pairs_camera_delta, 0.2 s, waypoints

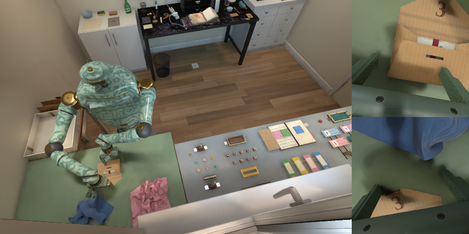R -472 466 1139, 3 66 75, -100 7 -2, 110. L -426 312 1209, 11 80 59, -98 17 -5, 110. Base. Camera 1203, -4 -55 -84

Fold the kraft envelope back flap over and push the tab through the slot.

R: position x=+0 y=+1 z=+2 rotation rx=+0.0 ry=-0.1 rz=+0.1 grip=+1 | L: position x=+2 y=+4 z=+4 rotation rx=+0.2 ry=+0.8 rz=-1.1 grip=+1
